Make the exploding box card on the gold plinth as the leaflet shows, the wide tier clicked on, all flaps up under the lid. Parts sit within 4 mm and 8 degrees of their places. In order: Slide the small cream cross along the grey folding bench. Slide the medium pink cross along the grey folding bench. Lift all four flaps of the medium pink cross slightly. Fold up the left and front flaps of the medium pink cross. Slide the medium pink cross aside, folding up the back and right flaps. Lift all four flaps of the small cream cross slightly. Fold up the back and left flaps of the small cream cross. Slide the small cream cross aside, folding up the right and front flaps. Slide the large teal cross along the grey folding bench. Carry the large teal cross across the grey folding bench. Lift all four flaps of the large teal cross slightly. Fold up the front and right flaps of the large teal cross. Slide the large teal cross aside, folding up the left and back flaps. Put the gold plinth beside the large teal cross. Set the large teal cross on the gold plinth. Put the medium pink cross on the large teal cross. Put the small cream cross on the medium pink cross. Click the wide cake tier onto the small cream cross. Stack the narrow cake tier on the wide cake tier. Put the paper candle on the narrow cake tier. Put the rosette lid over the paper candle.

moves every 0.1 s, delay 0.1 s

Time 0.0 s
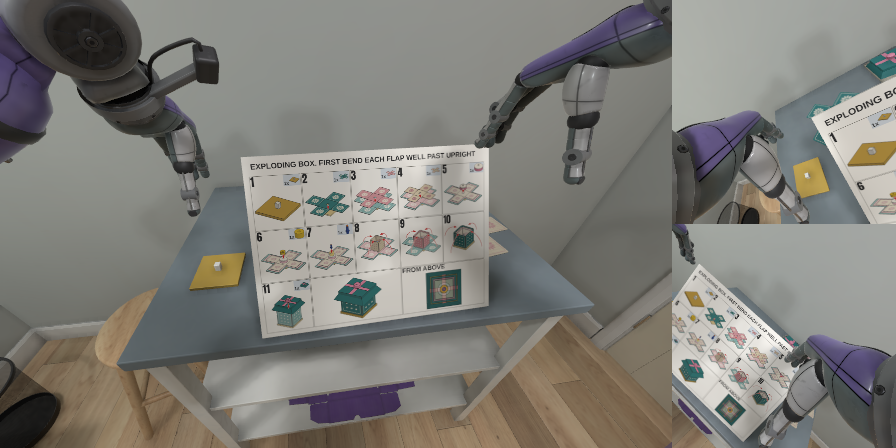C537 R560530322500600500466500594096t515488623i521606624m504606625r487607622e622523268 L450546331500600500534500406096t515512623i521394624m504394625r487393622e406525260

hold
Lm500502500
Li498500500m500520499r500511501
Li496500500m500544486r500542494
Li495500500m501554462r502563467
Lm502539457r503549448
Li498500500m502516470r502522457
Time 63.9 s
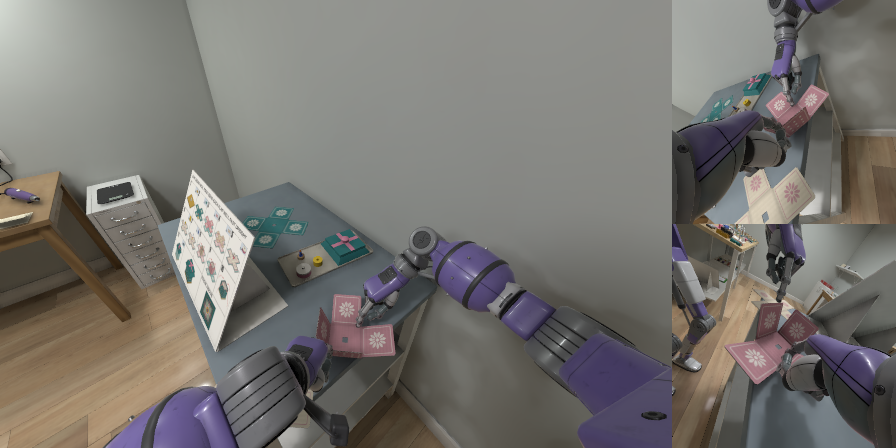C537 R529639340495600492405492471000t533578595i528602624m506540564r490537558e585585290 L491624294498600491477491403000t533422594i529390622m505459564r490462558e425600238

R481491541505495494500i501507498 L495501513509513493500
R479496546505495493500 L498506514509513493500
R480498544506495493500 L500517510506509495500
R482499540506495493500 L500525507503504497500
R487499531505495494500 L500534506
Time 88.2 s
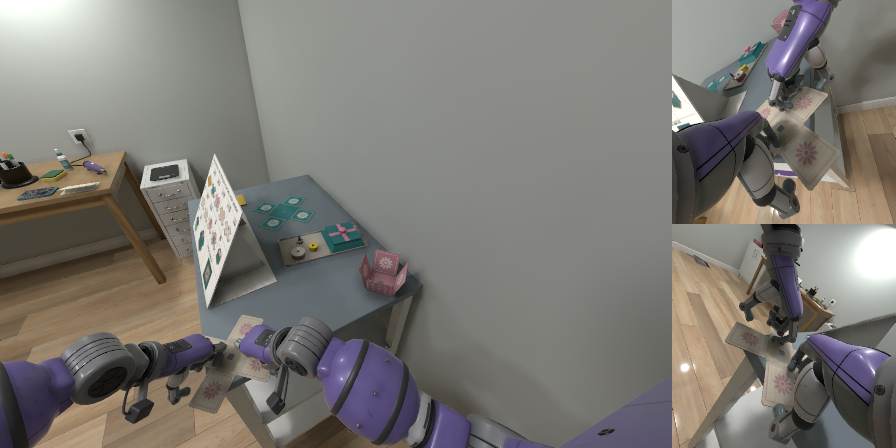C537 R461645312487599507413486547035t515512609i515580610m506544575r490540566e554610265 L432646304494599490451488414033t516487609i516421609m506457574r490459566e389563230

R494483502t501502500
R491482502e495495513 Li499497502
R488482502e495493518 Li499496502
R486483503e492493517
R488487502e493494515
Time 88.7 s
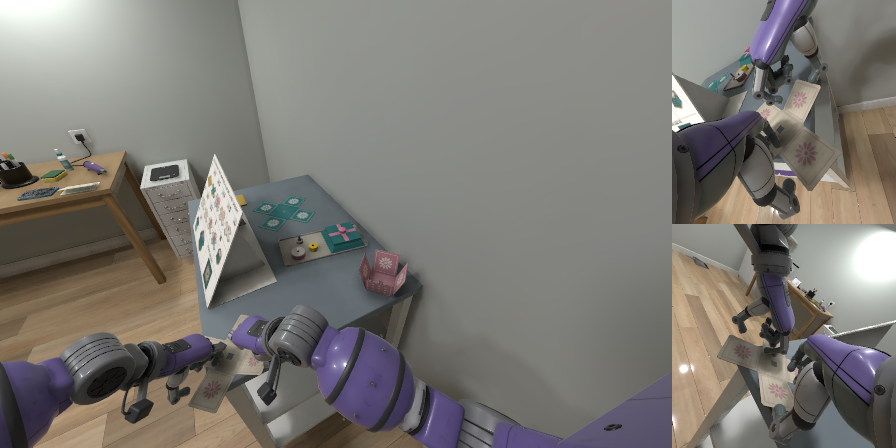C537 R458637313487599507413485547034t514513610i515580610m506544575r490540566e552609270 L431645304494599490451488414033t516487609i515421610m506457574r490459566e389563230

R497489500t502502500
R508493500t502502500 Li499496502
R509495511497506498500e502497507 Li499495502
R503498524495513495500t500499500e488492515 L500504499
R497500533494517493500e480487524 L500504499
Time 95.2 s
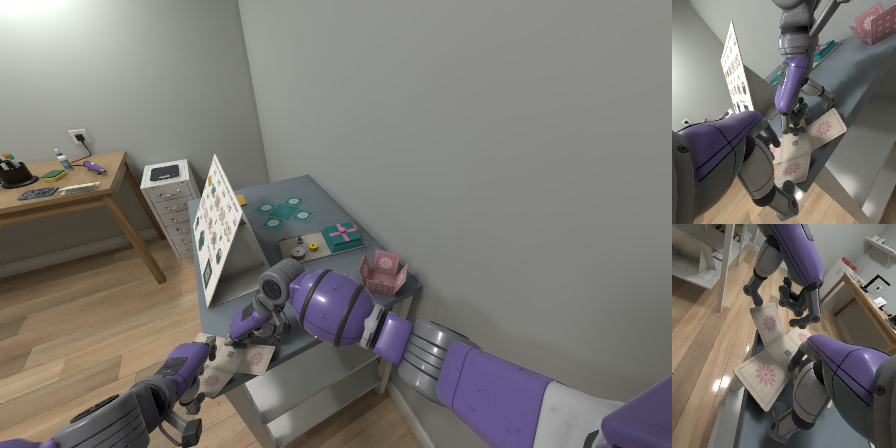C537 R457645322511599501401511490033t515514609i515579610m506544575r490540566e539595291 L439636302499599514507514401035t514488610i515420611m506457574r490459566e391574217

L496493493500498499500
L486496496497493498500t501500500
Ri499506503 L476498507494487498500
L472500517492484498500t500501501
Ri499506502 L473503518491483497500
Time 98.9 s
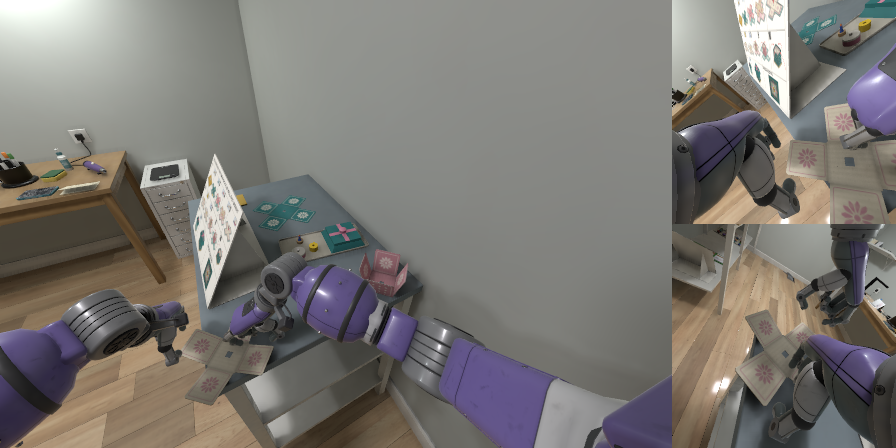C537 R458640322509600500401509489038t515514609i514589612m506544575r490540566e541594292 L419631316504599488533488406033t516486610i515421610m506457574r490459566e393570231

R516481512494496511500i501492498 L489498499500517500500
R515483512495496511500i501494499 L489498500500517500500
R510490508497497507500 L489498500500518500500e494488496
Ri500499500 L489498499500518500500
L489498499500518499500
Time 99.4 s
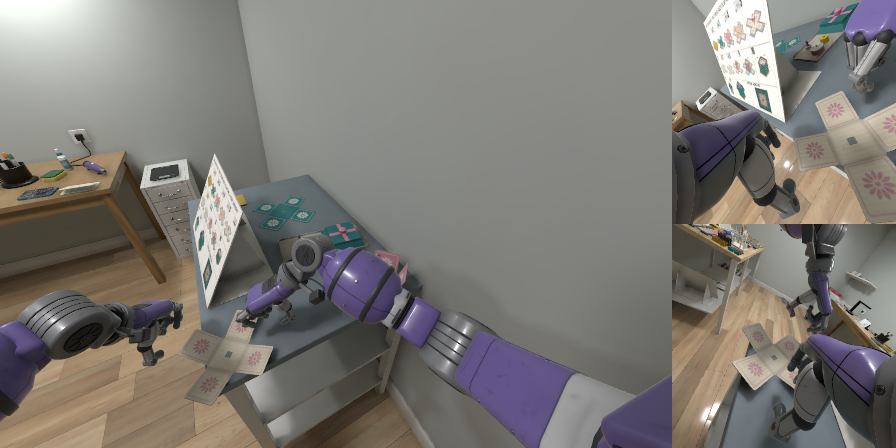C537 R464632327494600493402493483034t515514609i515581611m506544575r490540566e548593294 L414630316500599488502488401033t516486610i515420610m506457574r490459566e389566228

L489499499500518499500
L489498499500518500500
L489497499501518500500
L489497499501517500500
L489498499500518500500
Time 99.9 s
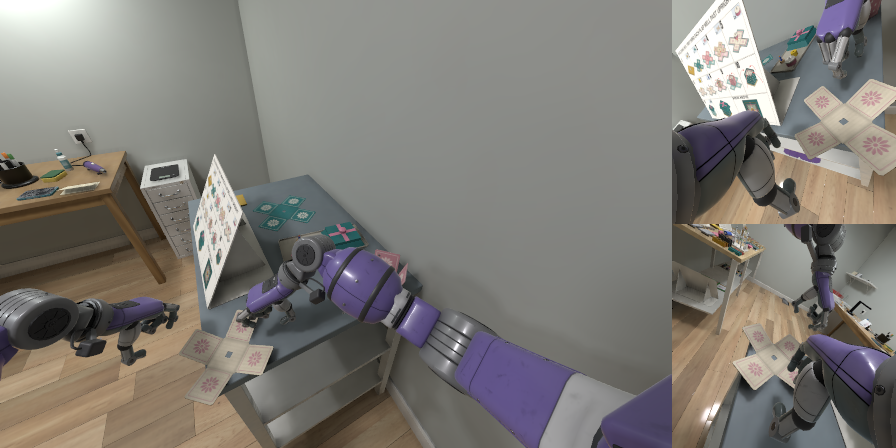C537 R464632327494600493402493483033t515514609i515580611m506544575r490540566e548593294 L408629315497599489471489405033t516486610i515420610m506457574r490459566e388562227

L490498500500518500500
R500500500 L489498500500518500500
L489498499500518500500
L490498499500517500500
L494499500500511500500
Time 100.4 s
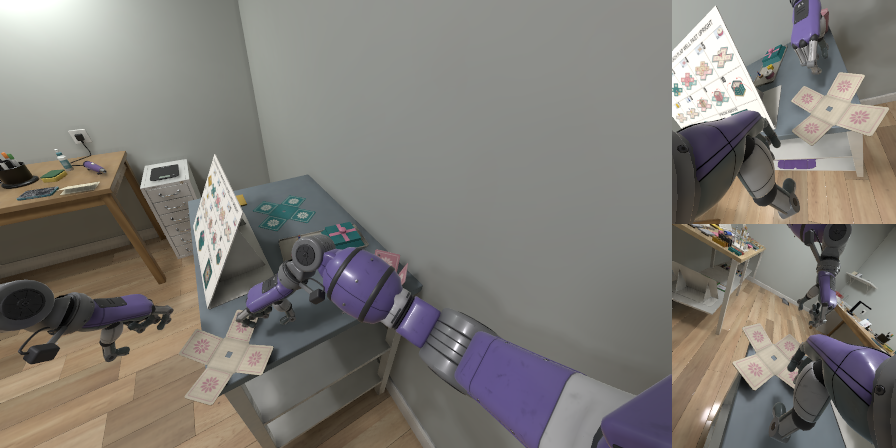C537 R464632327494600493402493483033t515514609i515580611m506544575r490540566e548593294 L402628315494599491443489418033t516486610i515420610m506457574r490459566e388562229

hold
L500500500500501500500
hold
hold
Li500499501
Lt513493503i500491503m500500506r500501501
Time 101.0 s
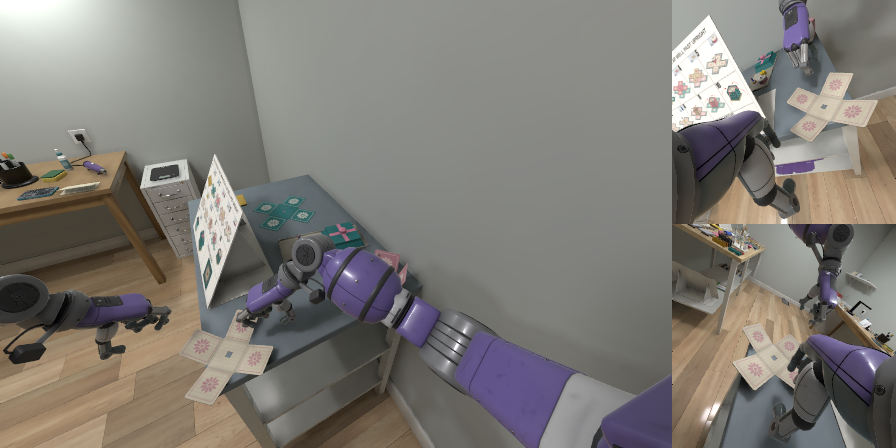C537 R464632327494600493402493483033t515514609i515580611m506544575r490540566e548593294 L401627315494599492437490423033t516486610i515420610m506457574r490459566e389562230

Lt539475501i502471505m499490531r500500518
Lt551454489i504450494m497447550r497477546
Lt539438473i509451485m498403528r494426547
Lt508436464i508472486m500404493r493400512
Lt488455473i507490492r496423484
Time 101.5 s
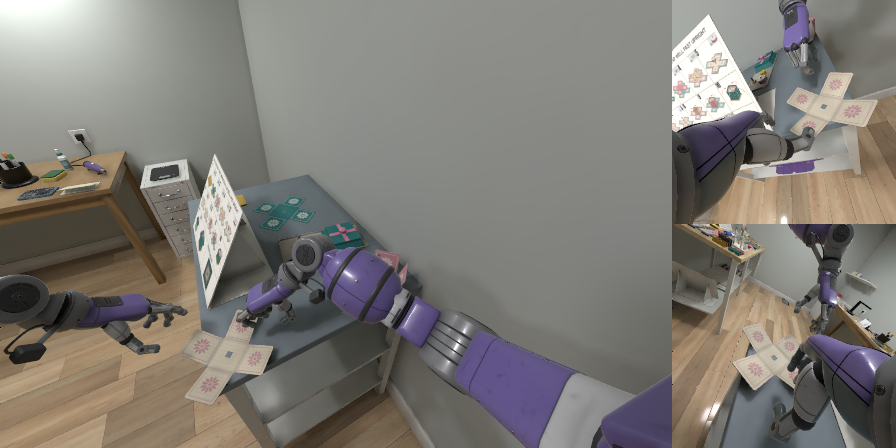C537 R464632327494600493402493483033t515514609i515580611m506544575r490540566e548593294 L401627315494599492438490423044t574431595i522364604m504381625r485412621e389562230

Lt484477485i504495495m501489492r500475487
Lt491495499i502501501m500510507r500498498
Lt494507510i502512511m500555521r501522513
Lt489515517i502520517m500596494r504574509
Lt480520516i502523516m501590453r507596471
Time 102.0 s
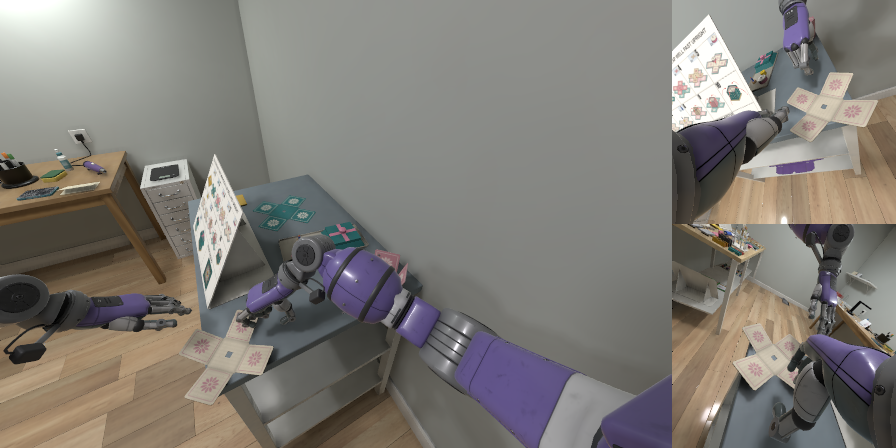C537 R464632327494600493402493483033t515514609i515580611m506544575r490540566e548593294 L401627315494599492438490423010t556402582i528366606m504389625r484377614e389562230

Lt480515509m503549440r506568444
Lt486509505i500510505r503524451
Lt494504501i500507503
Lm500499496r500500494
Lt500501500r500499495
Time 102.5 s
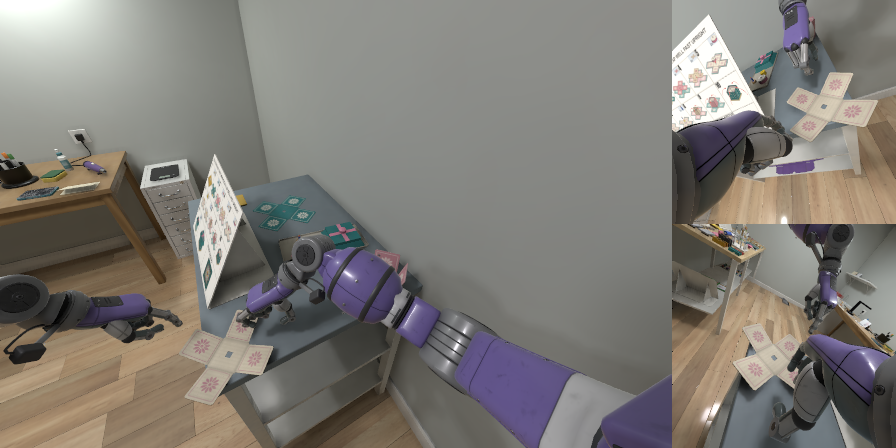C537 R464632327494600493402493483033t515514609i515580611m506544575r490540566e548593294 L401627315494599492438490423000t533421595i529389621m506460565r490463563e389562230

Rt515507503i500507502m500500505r500500501 Lt500501500
Rt539525501i502529504m499508529r499500518 Lr500500498
Rt551547490i504550495m497551550r497523546
Rt539562473i507549485m498595530r494574547
Rt507563465i508529485m500593497r493600511
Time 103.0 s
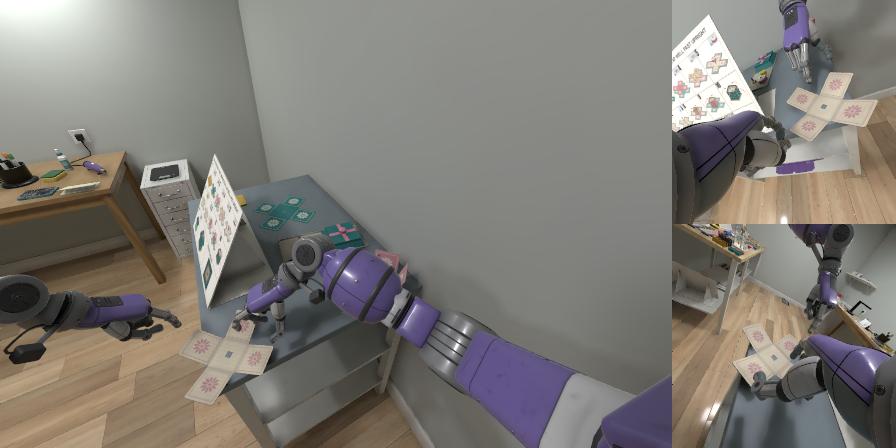C537 R464632327494600493402493483036t564547608i518622612m504573621r488550603e548593294 L401627315494599492438490423000t533422594i529390621m506459564r490462559e389562230

Rt488545472i508511492r495577484
Rt486524484i505505496r499525488
Rt492507498i503499502m500499501r501502498
Rt494494509i502491509m500457520r502471516
Rt489485517i502480516m500407503r505423507
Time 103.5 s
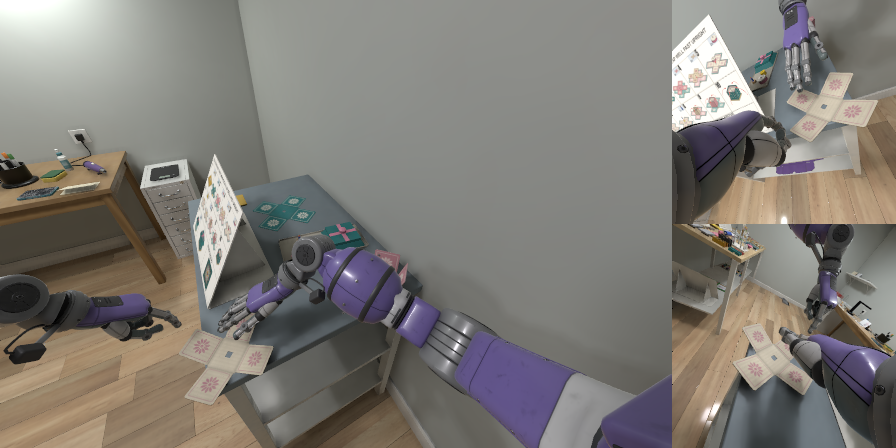C537 R464632327494600493402493483026t559602576i527641600m505644610r483635607e548593294 L401627315494599492438490423000t533422594i529390621m506459564r490462559e389562230

Rt480480516i502474518m501403456r507405466
Rt478484510m501443439r505435441
Rt485491505i500488506r502480450
Rt494496500i499494502
Rt499498500m500500496r500501494
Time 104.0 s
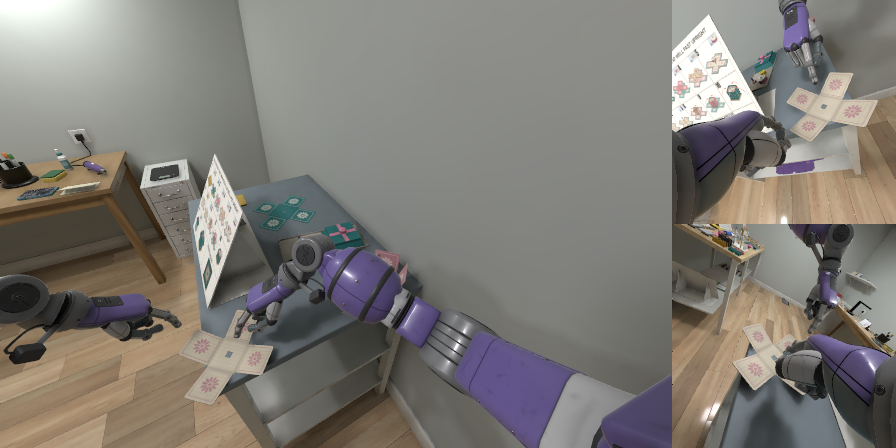C537 R464632327494600493402493483000t533580595i529612621m505540567r490537562e548593294 L401627315494599492438490423000t533422594i529390621m506459564r490462559e389562230

R500503500t500498501 L500502500
R499517500499501500500t500499501 L500512500
R497532500 L500524501
R497536501500501500500 L501530502500501500500e507510508
R499530501 L502528502
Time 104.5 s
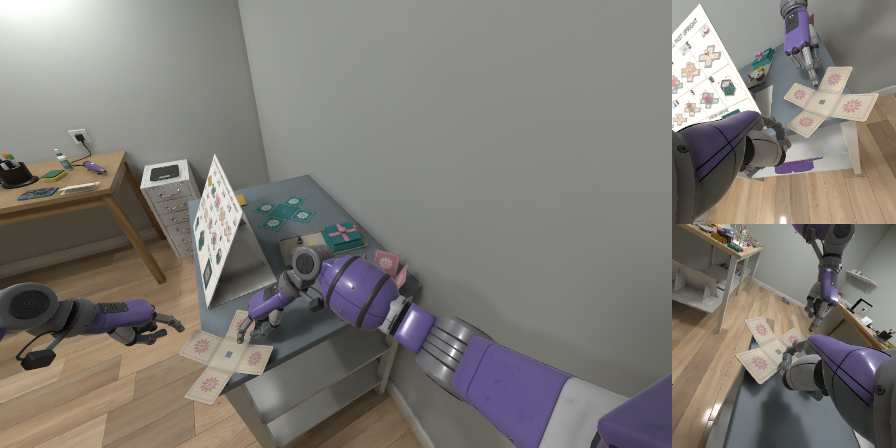C537 R463641327494600492402493484000t533578595i528610621m505540564r490538559e547594292 L401634315494599492437490423000t533422594i529390621m506459564r490462559e390564231

R500518500 L504518501
L507509499
L507501499
Ri500498501 L506498499
L509489498i501499500
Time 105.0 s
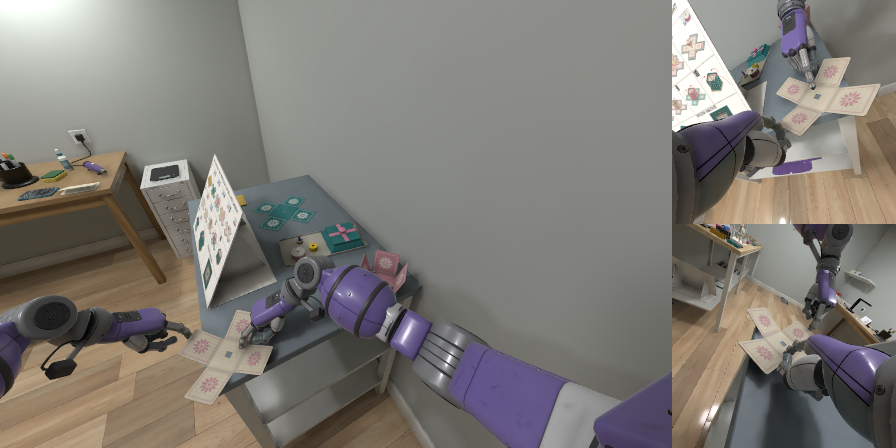C537 R463646327492599492402491484000t533578595i529611620m505540564r490538559e545596291 L404640315494599492437490423000t533422594i528392622m506459564r490462559e392567233

Ri500498502 L515481497
L522481495i503497499
Ri500497501 L526488495i503497499
Ri500499500 L527494494
L528498494
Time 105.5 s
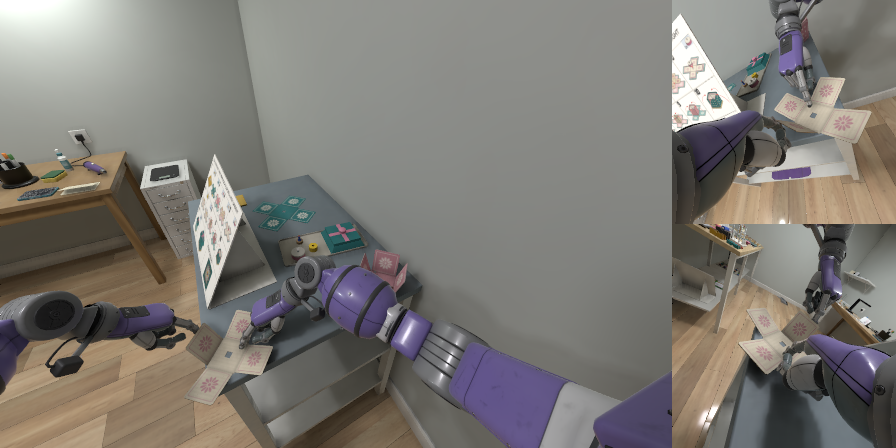C537 R463646327492599492402491484000t533578595i529611621m505540564r490538559e545596291 L413633314493599492437490423000t533422594i529390621m506459564r490462559e390565230

Ri500497501 L526501495
L521504496
L517505497
Ri499496502 L513507497
L511507498i500501500
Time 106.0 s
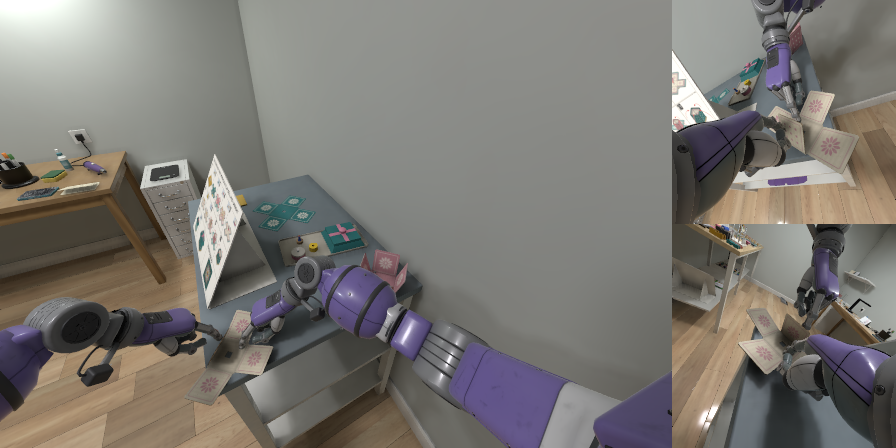C537 R463646327492599492402491484000t533578595i529611621m505540564r490538559e545596291 L424634311493599492437490423000t533422594i530389621m506459564r490462559e390566229

L509507498i499501500
L506505499
L499502500
Ri500497501 L485494504e497493501
L470489507
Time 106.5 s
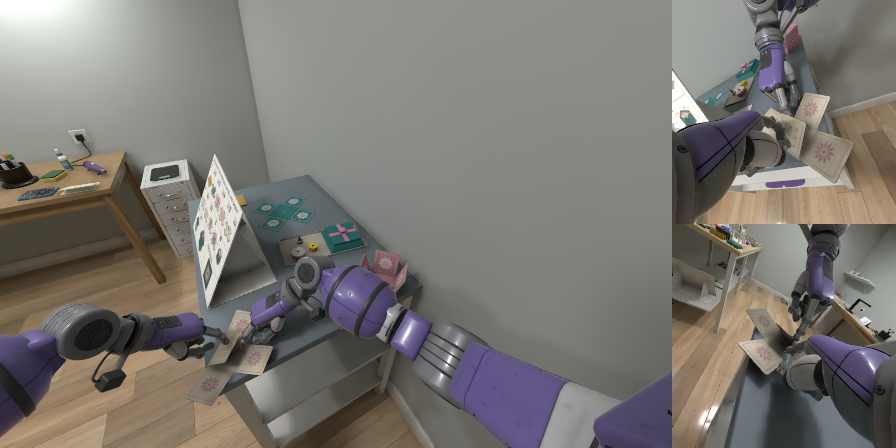C537 R463646327492599492402491484000t533578595i529611621m505540564r490538559e545596291 L427636311494599492437490423000t533422594i529390621m506459564r490462559e391567230

L460489508
Ri500496501 L461495503
L468498489
Ri499496501 L479500471
L492500459500498500500
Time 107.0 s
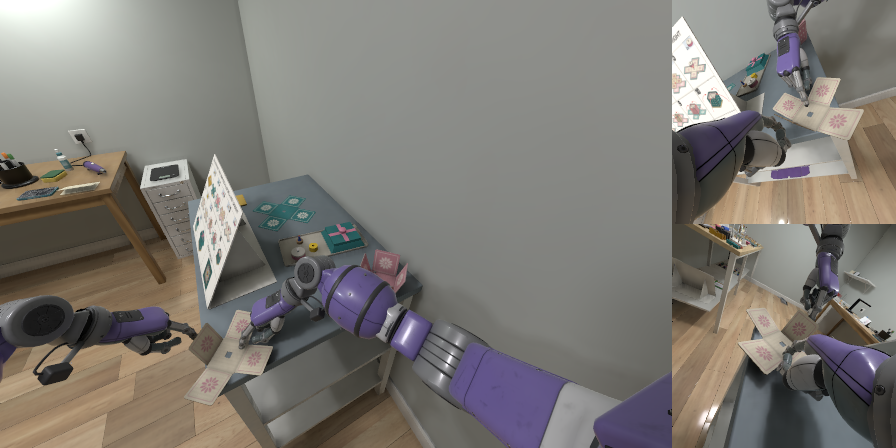C537 R463646327492599492402491484000t533578595i529610621m505540564r490538559e545596290 L410633309494599492437490423000t533422594i529390621m506459564r490462559e389564227

L504501455500494500500
L518502457499490500500
L528502460499488500500
Ri500495502 L534502460500486500500
L534503461500485500500
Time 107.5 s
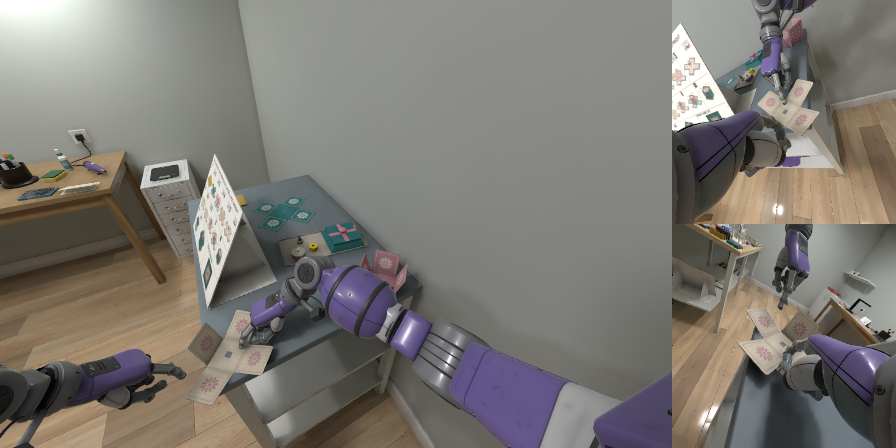C537 R463646327492599492402491484000t533578595i529610621m505540564r490538559e545596291 L416633288494599491449489415000t533422594i529390621m506459564r490462559e384558208

L532504465500486499500
L527506472500488499500
L518513484500492499500
Ri499495502 L508519497e502509506
L503516506
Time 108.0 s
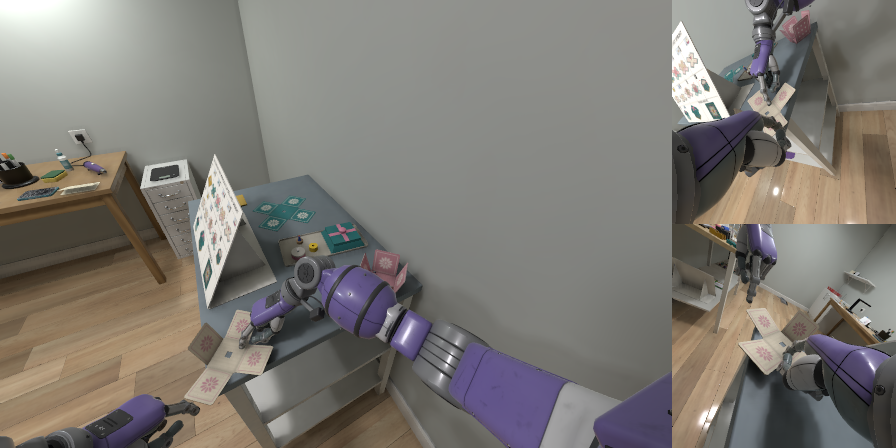C537 R462646327492599492402491484000t533578595i529610621m505540564r490538559e545596291 L430637274497599491466490406000t533422594i529390621m506459564r490462559e384557199

L502507509
L501501508
L501497507
L502488510
R501504500 L503480515
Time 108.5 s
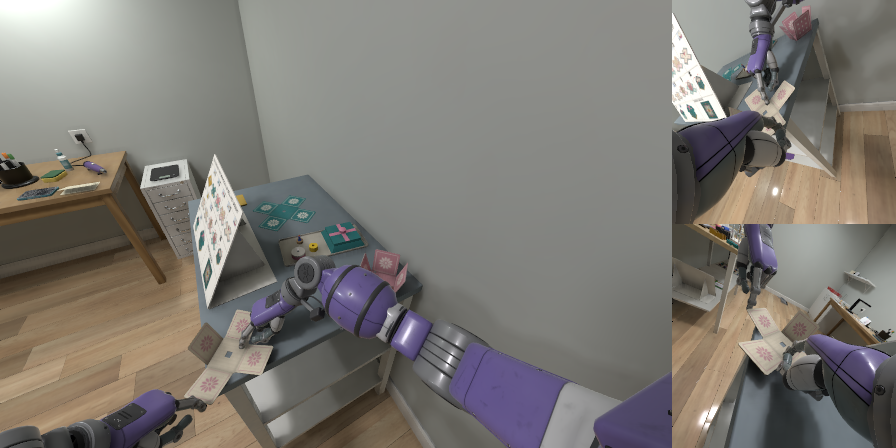C537 R463646327492599492402491484000t533578595i528610621m505540564r490538559e546596291 L431639277497599490466490406000t533422594i529393622m506459564r490462559e385560203

L504481522
Ri500495502 L505488526i500496499
L506494529i500497499
L506497530
L505501526i499500500
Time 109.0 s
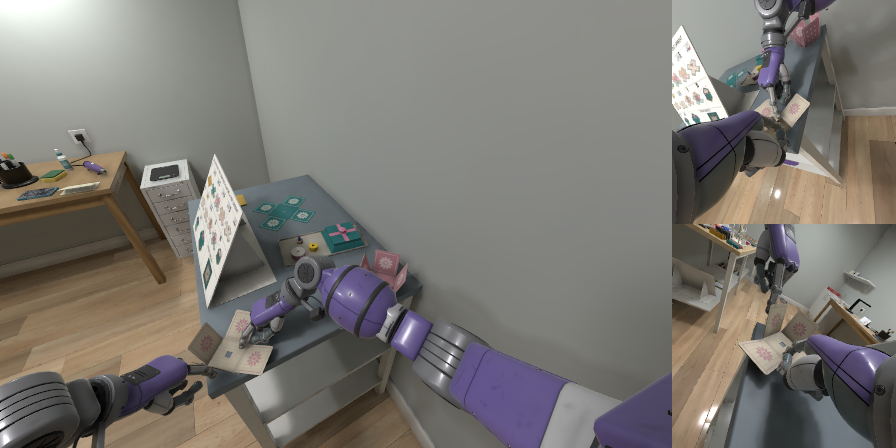C537 R462646327492599492402491484000t533578595i529610621m505540564r490538559e546596291 L433632289497599490466490406000t533422594i529389621m506459564r490462559e385562210

L504504521i500501500
L503506516
L503507513
L502507511
L502508510i500500501
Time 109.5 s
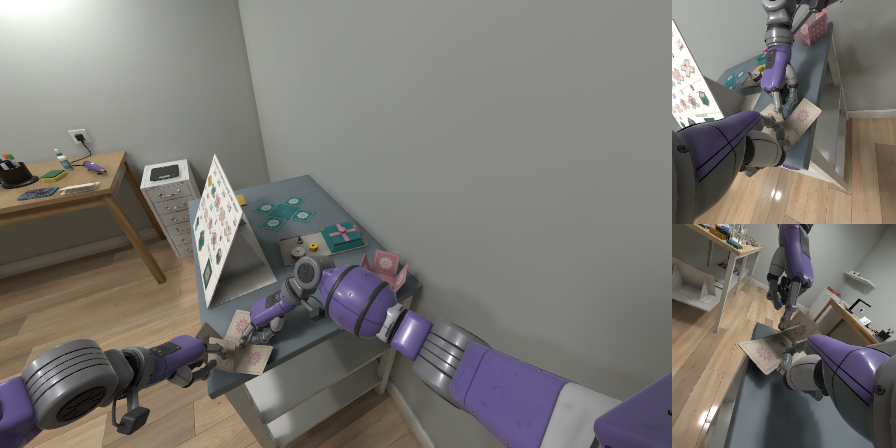C537 R462646327492599492402491484000t533578595i529610621m505540564r490538559e545596291 L435635298497599490466490406000t533422594i529390621m506459564r490462559e388567219

L501505507
L500502501
L497494485i500499499
L493488469i500500499
L490490459
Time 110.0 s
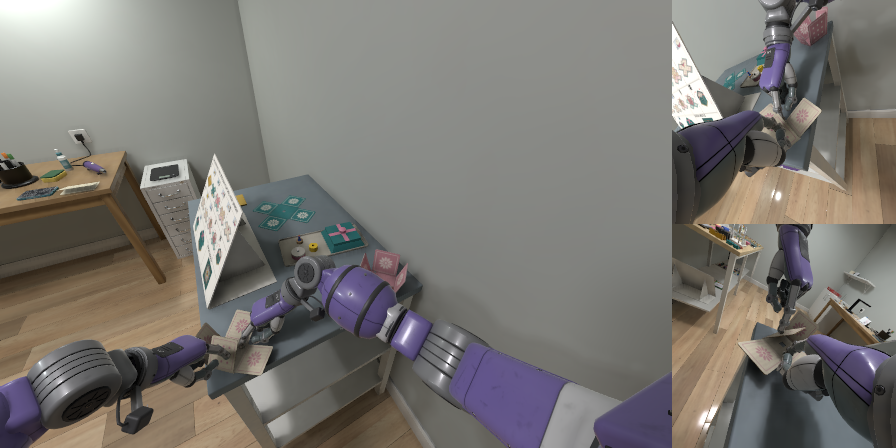C537 R462646327492599492402491484000t533578595i529610621m505540564r490538559e545596290 L435635297497599490466490406000t533422594i529390622m506459564r490462559e388568219

L491495458
L494498472499500500500
L497499489
L500500499
hold
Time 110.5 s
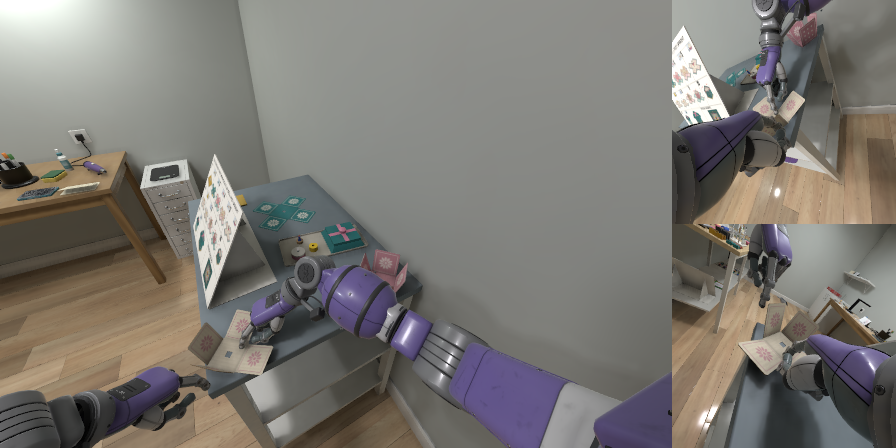C537 R462646327492599492402491484000t533578595i529610621m505540564r490538559e545596291 L432632283497599490466490406000t533422594i529391621m506459564r490462559e384560206

hold
L485491509
R501500500 L471482517
R501482501 L470481519501501499500
R500463505501501497500 L480487515502504497500
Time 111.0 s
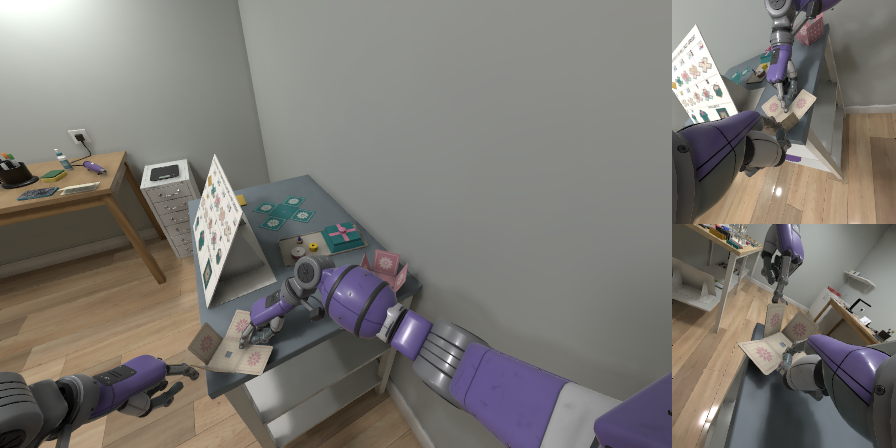C537 R463645327493599492402491484000t533578595i529609622m505540564r490538559e546596291 L425628287497599490466489406000t533422594i529390621m506459564r490462559e384558206

R496463523503504494500i500500499 L490492513505508495500
R492480540504507490500i500504499 L495497513507512493500
R489494553505509488500i500504499 L498503513508513492500
R490498552505509488500i500503499 L500508513507512493500
R494499535504506492500 L502519510505508495500e503509510
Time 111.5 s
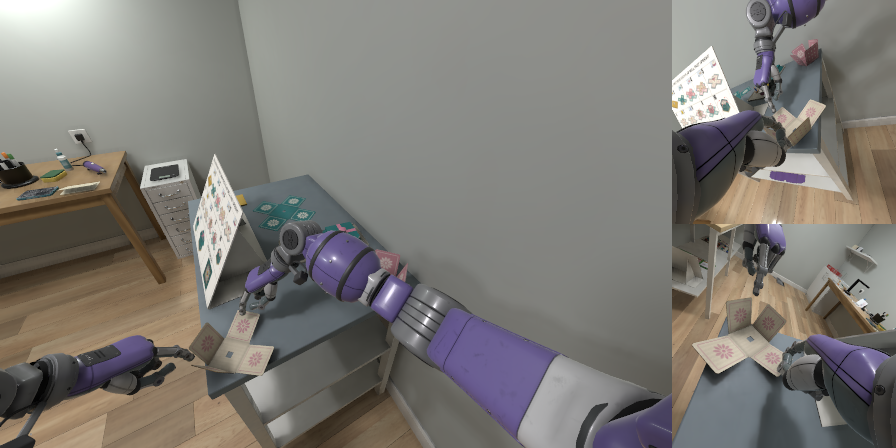C537 R460634344506600498400506494000t533578595i528609622m505540564r490538559e538586299 L421626294506600500450503413000t533422594i529390621m506459564r490462559e384556206

L503530509
R500501502 L502537510
L503538511
L502534509
L501527505
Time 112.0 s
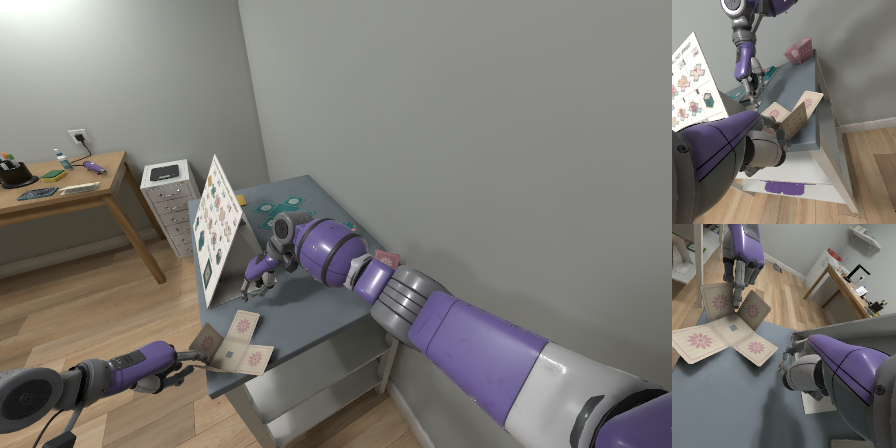C537 R459634350511599500401511498000t533578595i528610621m505540564r490538559e530579302 L422642300510599502446507416000t533422594i529390621m506459564r490462559e386565213

L500514502
L500505500
hold
Li499502501
R500502500
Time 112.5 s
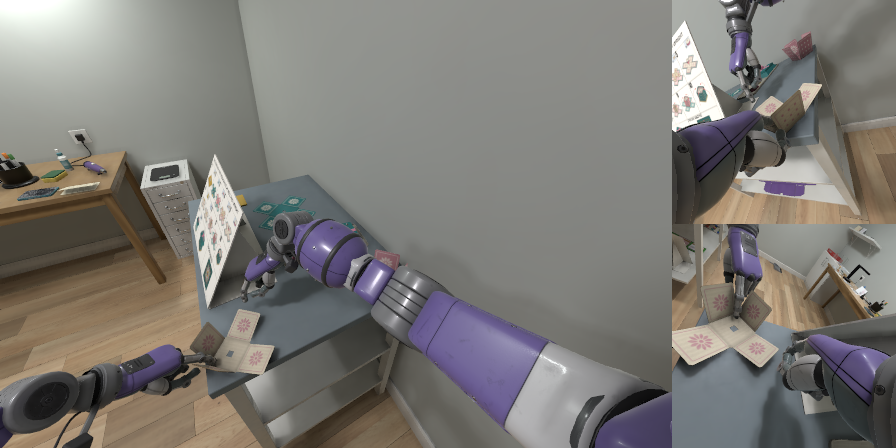C537 R459634350511599501401511498000t533578595i528610621m505540564r490538559e530579303 L422646301510599504446508416000t533422594i529389620m506459564r490462559e388569216

R501512498500501500500
R502521495 Li499502502
R501519492 Li499503502
R499508492
R498501494 Li499501501
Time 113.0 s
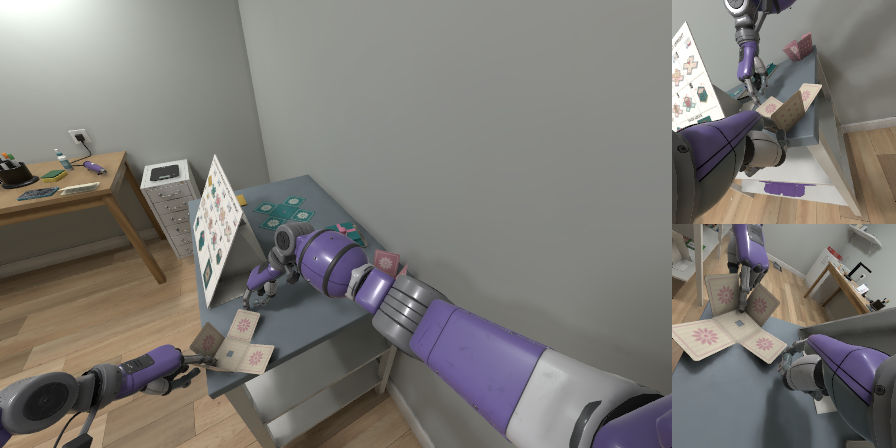C537 R459640348511599500401511499000t533578595i528610621m505540564r490538559e531582301 L423646301510599504447509416000t533422594i529389621m506459564r490462559e388569215

R499497495 Li499501501
R498489491i501500500 Li499500500
R497482485i502500500 Li499502501
R494482479
R494487475i502500500 Li499501500
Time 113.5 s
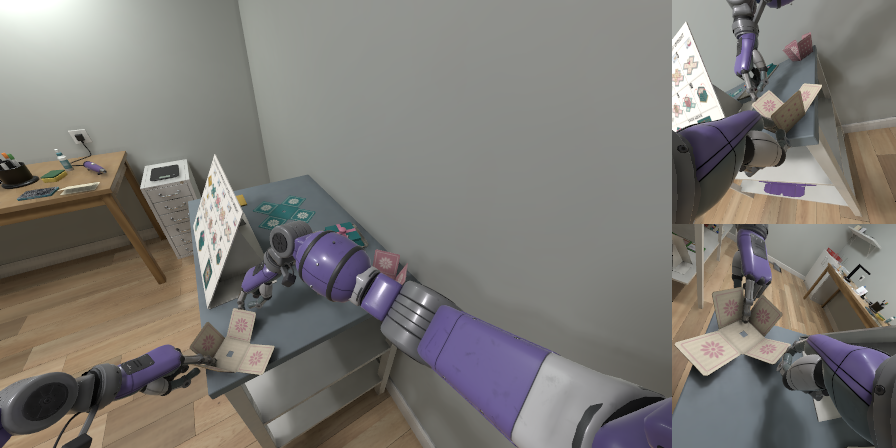C537 R458635343511599501401511499000t533578595i528610621m505540564r490538559e534584300 L423646301511599504446509416000t533422594i529389622m506459564r490462559e388569215

R494495472i502501500 L500504500i499501500
R493499472 Li499502500
R494502475e506508494
R495503479i499499500 Li498503500
R496506484i499501500
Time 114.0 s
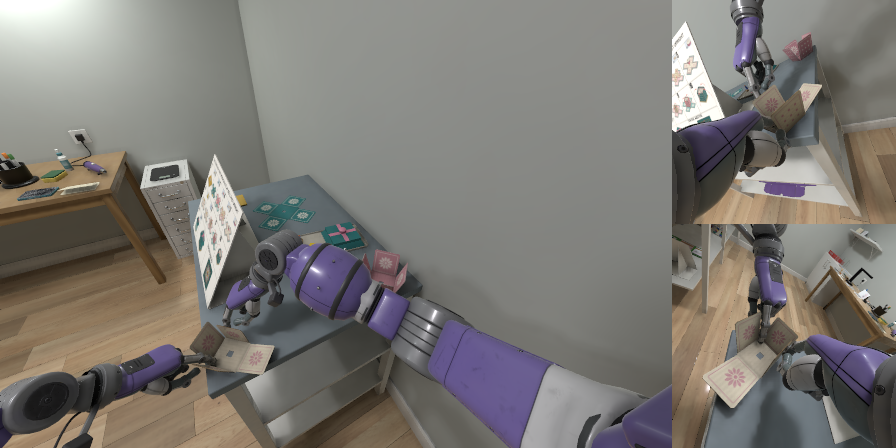C537 R455633329511599501401511499000t533578595i530610622m505540564r490538559e537589296 L423646301511599504446509416000t533422594i529389621m506459564r490462559e388569215

R497507487i499500500
R497507489 Li498504501
R498508491i501501499
R498505495i501500499
R500501501 Li499504502
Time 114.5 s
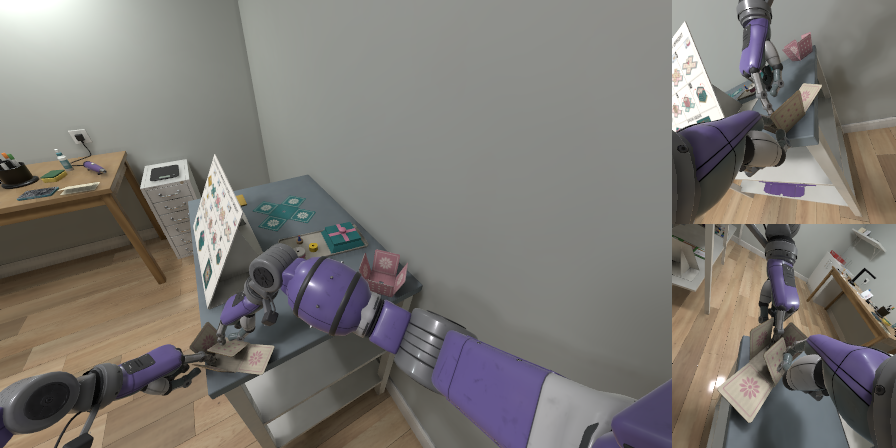C537 R454636323511599501401511499000t533578595i529611621m505540564r490538559e538592294 L423646301510599504446509416000t533422594i529389620m506459564r490462559e388569216

R503494515i500499500 Li499506503
R507489530 Li499504502
R511490540 Li499505502
R515495539
R528498523 Li498505502
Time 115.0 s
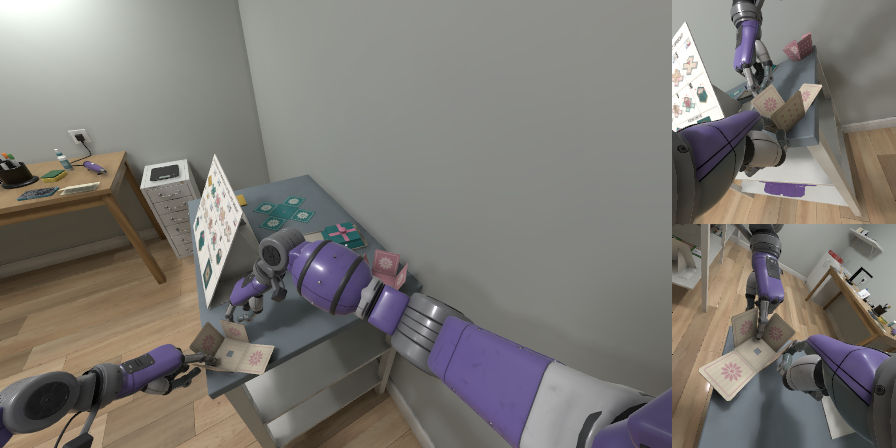C537 R457633335511599500401511499000t533578595i529610621m505540564r490538559e537588297 L423646301510599504446509416000t533422594i529390621m506459564r490462559e388569216

R540499502
R543501482500501500500 Li498505503
R538502468500503500500
R532503457499504500500
R526503452499504500500 Li499503501
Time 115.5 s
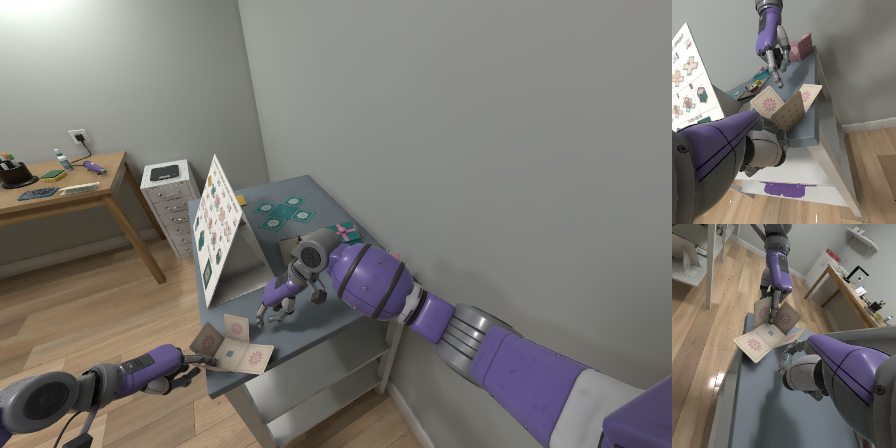C537 R476633330511599501401511502000t533578595i529610621m505540564r490538559e554592295 L423646301511599504446509416000t533422594i529390622m506459564r490462559e388569215

R522504452499504500500
R518506456499504500500
R510515471
R500521488500501499500
R494517498 Li499503501
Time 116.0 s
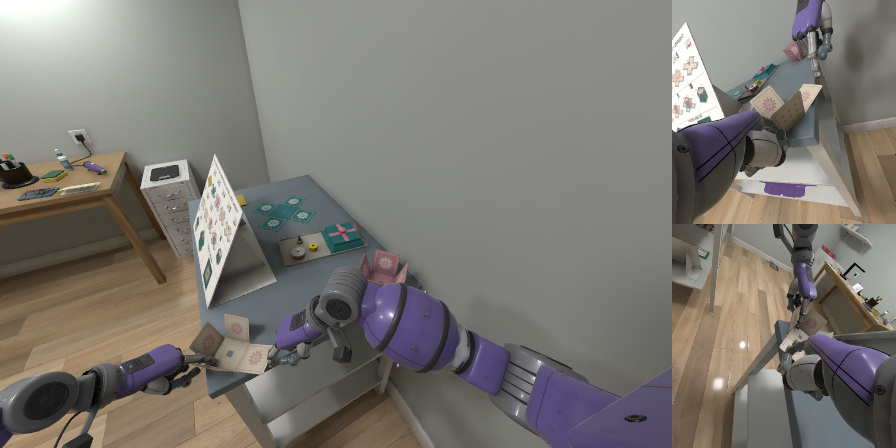C537 R485637310510599500401510507000t533578595i529610621m505540564r490538559e571598283 L423646301511599504447509416000t533422594i529390622m506459564r490462559e388569216

R491507501
R492500502
R493496502
R490488503i500500501
R485481504i500501500
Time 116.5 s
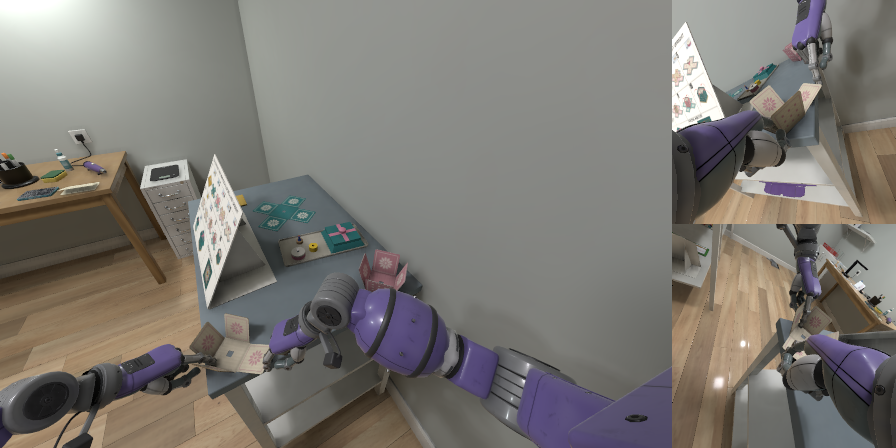C537 R481639310511599500401511508000t533578595i529606622m505540564r490538559e567599283 L423646301511599504446509416000t533422594i529390622m506459564r490462559e388569216

R478481505i500504499
R474487506i500505498 Li499504501
R472494507i500505498
R471498507
R473502506i500502499
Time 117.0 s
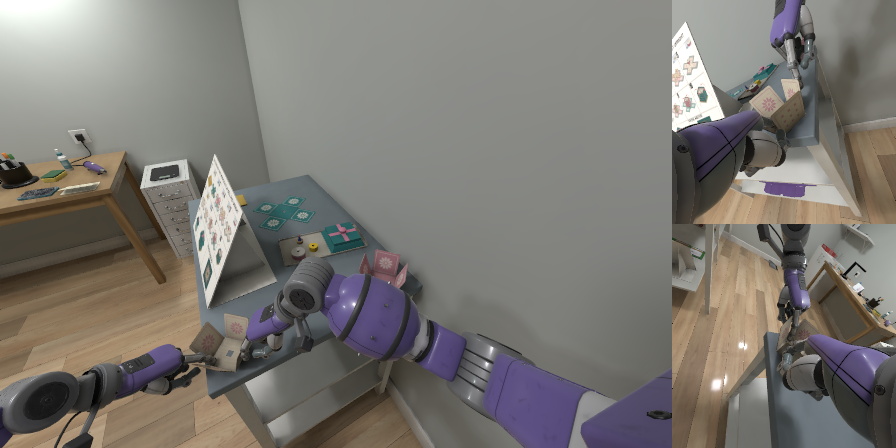C537 R470632313511599499401511508000t533578595i529611621m505540564r490538559e557598288 L423646301511599504447509416000t533422594i529390621m506459564r490462559e388569215

R478504505
R483506504
R487506503
R490507503i500500501
R491507502
